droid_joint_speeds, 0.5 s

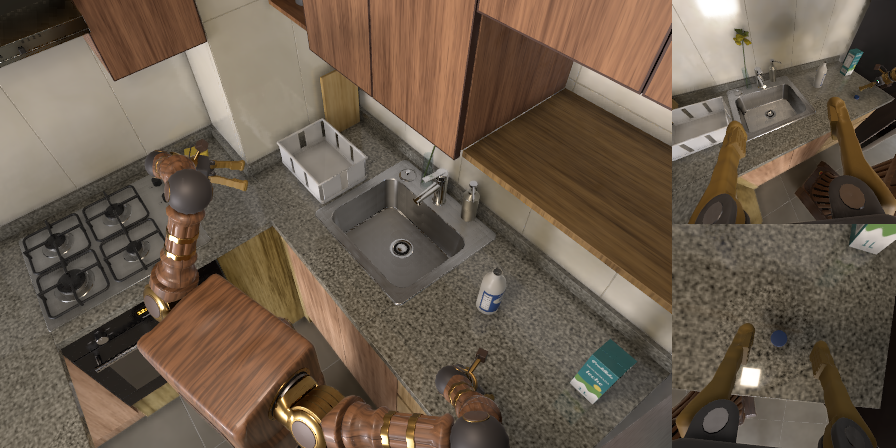R joints 153 56 -12 130 37 36 107, 395 -434 998, 47 -17 -87, -34 -94 0, 71. L joints 158 -14 -64 125 -95 103 -114, 390 318 1351, 67 -63 -40, -57 -78 26, 100. Torso joints 505. Camera -112 -517 2272, 44 44 -78, 62 -78 -9

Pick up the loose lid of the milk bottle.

[-0.76, 0.19, 0.50, -0.27, -0.36, 0.06, 0.15, 0.63, 0.00, 0.00, 0.00, 0.00, 0.00, 0.00, 0.00, 0.00, -0.001]
